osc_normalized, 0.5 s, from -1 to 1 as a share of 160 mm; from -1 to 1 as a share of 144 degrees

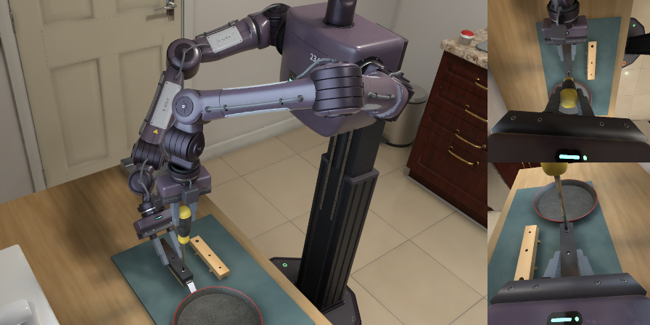R 563 94 56, -7 73 -68, 100 9 -1, 30. L 555 150 240, 0 0 -100, -100 5 0, 29. Base. Camera 925 927 1042, -45 -67 -60, -86 51 7

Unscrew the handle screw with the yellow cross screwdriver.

[0.000, 0.000, 0.000, 0.000, 0.000, 0.000, 1.00, 0.013, 0.000, -0.007, 0.001, -0.001, 0.423, 0.99, 0.000, 0.000, 0.000]
